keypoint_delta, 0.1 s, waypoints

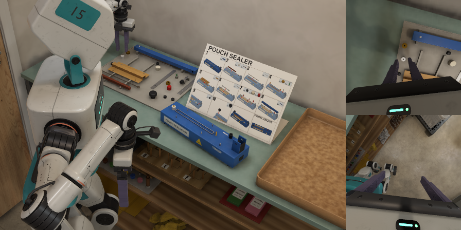R -105 985 881, 0 100 0, 0 0 -100, 128. L -221 1187 1985, 0 100 0, 97 0 -24, 34. Base. Camera 1250, 2 63 77, 100 -3 0

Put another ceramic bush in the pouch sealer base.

L500504499 B500500500
